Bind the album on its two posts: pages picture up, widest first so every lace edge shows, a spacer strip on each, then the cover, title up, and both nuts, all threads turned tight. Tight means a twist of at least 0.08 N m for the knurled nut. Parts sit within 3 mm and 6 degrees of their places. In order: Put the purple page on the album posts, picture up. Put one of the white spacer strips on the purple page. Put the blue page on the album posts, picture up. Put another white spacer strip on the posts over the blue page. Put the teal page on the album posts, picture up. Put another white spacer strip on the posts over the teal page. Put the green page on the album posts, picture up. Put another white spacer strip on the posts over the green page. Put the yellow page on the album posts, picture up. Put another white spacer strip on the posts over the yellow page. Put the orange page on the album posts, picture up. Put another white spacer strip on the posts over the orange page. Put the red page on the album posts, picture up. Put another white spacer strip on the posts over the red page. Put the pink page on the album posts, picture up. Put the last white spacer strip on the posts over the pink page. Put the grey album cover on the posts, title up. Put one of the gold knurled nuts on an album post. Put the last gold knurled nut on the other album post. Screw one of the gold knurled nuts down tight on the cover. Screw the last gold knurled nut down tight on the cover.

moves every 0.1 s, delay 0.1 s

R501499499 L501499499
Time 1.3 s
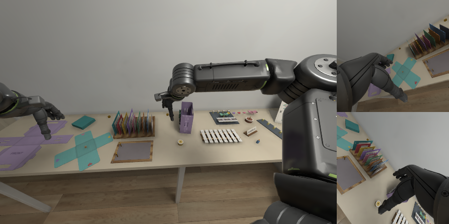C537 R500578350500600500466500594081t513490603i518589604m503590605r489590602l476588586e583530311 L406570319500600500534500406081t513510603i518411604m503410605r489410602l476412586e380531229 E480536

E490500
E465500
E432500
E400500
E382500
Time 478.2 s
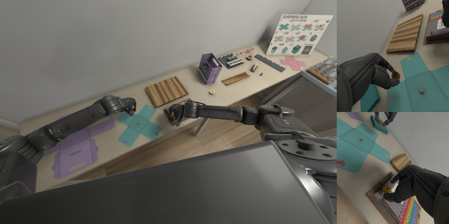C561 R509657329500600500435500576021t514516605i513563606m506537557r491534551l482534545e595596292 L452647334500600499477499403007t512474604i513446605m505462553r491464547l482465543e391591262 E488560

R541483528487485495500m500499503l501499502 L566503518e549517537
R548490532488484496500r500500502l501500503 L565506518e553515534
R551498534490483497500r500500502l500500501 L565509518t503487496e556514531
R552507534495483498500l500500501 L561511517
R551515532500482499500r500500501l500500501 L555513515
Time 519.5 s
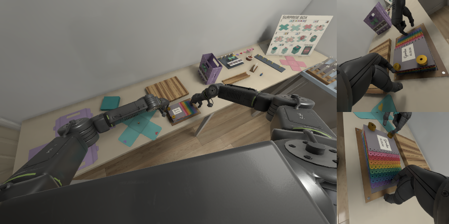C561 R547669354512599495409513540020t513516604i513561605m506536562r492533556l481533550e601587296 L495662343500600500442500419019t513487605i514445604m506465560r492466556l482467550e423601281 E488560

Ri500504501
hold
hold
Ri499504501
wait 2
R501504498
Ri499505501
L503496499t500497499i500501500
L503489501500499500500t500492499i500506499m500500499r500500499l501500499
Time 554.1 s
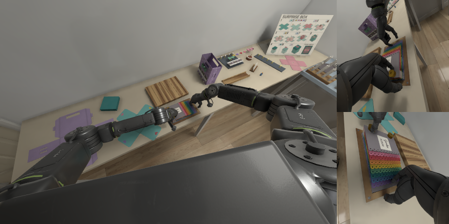C561 R546669354511599494409513540022t513516604i513563605m505537562r491533556l482533550e600587295 L507661324501600500441500419027t513487604i513432606m505464563r492466556l482467550e424607276 E488560

L496500492i500506499
Ri499503501 L494500493
L493500495
L492500497i499500500
L492500498i499498500
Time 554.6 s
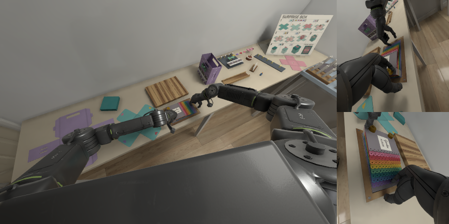C561 R546669354511599494409512540022t513516604i512563605m505537562r492533556l482533550e600587296 L506661321501600500441501419024t513487604i514437605m505464563r492466556l482467550e422608274 E488560

L491500500
L491500502i499497500e494495502
L490500503
L490500505
Ri500502500 L491500507i497499500
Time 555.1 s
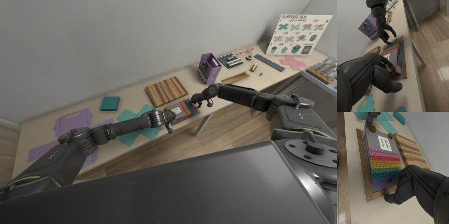C561 R546669354511599494409512539022t513516604i512564606m505537562r491533556l482533550e599587296 L503661321501600500440501420025t513487604i516434605m505464563r492466556l482467550e419607275 E488560

Ri500501500 L491500509i496500500
L499500500500500500500i494500500
hold
Ri500500501 Li493499500
Ri500500501 Li494500500
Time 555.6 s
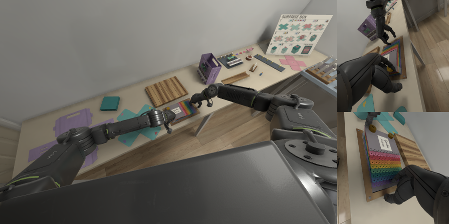C561 R546669354511599494409512539022t513516604i512563605m505537562r491533556l482533550e599587296 L503661321501600500439501421026t513487604i515434606m505464563r492466556l482467550e419606275 E488560

hold
Li494501499
Ri500501500
hold
Li497499499
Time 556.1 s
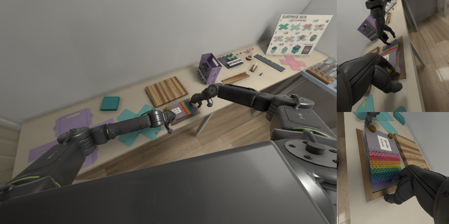C561 R546669354511599494409512540021t513516604i513563606m505537562r492533556l482533550e599587296 L504661321501600500439501421024t513487604i513436606m505464562r492466556l482467550e419607275 E488560

Li499498500
L499500501m500499500
L500497500i500500501
Ri499502500 L501490500500498500500t500495500i500505499m500499500r500500499
L503485503500495500500t501489499i501510498m500500498r500500498l500500498
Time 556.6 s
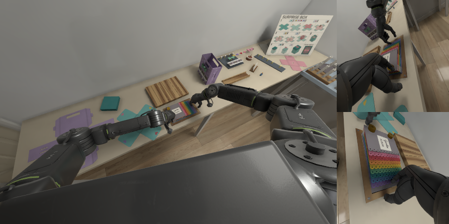C561 R546669354511599494409513540021t513516604i513562605m505537562r492533556l482533550e600587296 L503661321501600500440500420024t513487604i513437606m505464562r492466556l482467550e419606274 E488560

L506488510500489500500t501484497i501516496m500500497r500500497l501500498
L508494517500485500500t500500501i499497501m500500501r499500500l500500501
L510500521500483500500r500500501l500500501
L509505520500484500500i499490502
R501504499 L506511514500489500500t500504500
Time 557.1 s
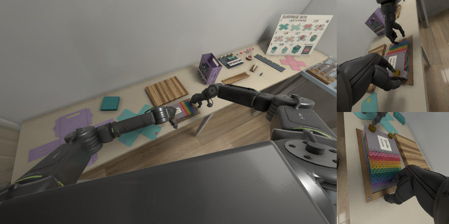C561 R546669354511599494409513539021t513516604i512562605m505537562r491533556l482533550e600587296 L506658326501600499454500411017t513481605i513440606m506464562r492467555l482467550e424608275 E488560

L503514507
L501511503501497500500
hold
Ri500502501
hold
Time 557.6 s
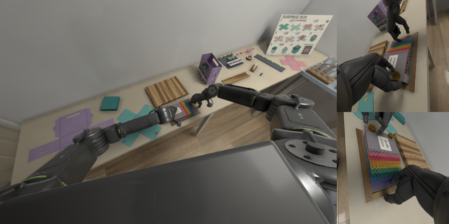C561 R546669354511599494409513539021t513516604i513562605m505537562r492533556l482533550e600587296 L507662329501600500462500408020t513483604i513438606m506464562r492467555l482467550e430610275 E488560

Ri499502501
hold
R501505498 L501500499
L502500500
R501504498
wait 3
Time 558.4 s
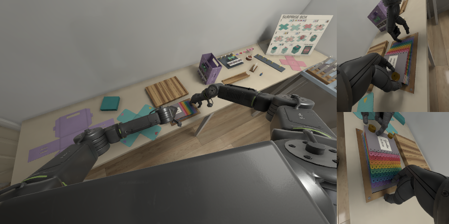C561 R546669354511599494409512540021t513516604i513562605m506536562r492533556l481533550e600587296 L508662329501600500462501408020t513483604i513438606m506464562r492467555l482467550e430610275 E488560

Lt500496500i500505500
Lt500495500
Li500506500
Lt500496500i500506499
Lt500497500i500507499
Lt500497500
Lt499497500i499505500
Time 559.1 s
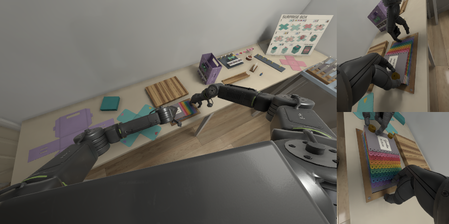C561 R546669354511599494409512540021t513516604i513563605m506536562r492533556l481533550e600587296 L508662329501600500462501408011t513477604i513442605m506464561r492467555l482467550e430610275 E488560

Ri498502500
Lt500496500i499505500
Lt500496500i500506500
Lt500495500i500507500
Lt500494499i500508499
Lt500493499i500509499
Lt500493499i500510499
hold
Lt500495499i500508499
Lt500490497i500512496m499499501
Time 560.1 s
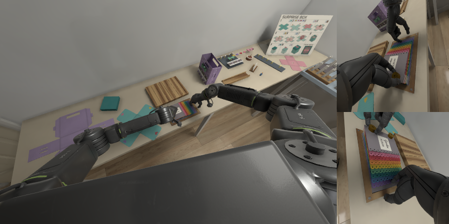C561 R546669354511599494409513540021t513516604i512563605m506537562r492533556l482533550e600587296 L508662329501600500462501408008t513475605i514444607m506465561r492467555l482467550e430610275 E488560

R501505499 Lt499495499i500507499
Lt500491499i501511499
R501504499 Lt499491499
Li501513498
Ri499502501 Lt500489498
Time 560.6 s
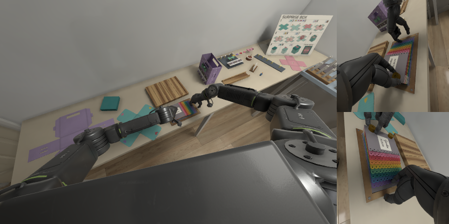C561 R546669354511599494409512540021t513516604i512563605m506536562r492533556l481533550e600587296 L508662330501600500462501408009t513476606i513445608m505464561r492467555l482467550e430610276 E488560

hold
Lt500488498
Lt500487498
hold
Lt500486496i502518495
Lt501478493i503525492m500499499r500500498l501500498
Lt502472489i505531488m500500497
Ri499503500 Lt500474491m500500497r500500497
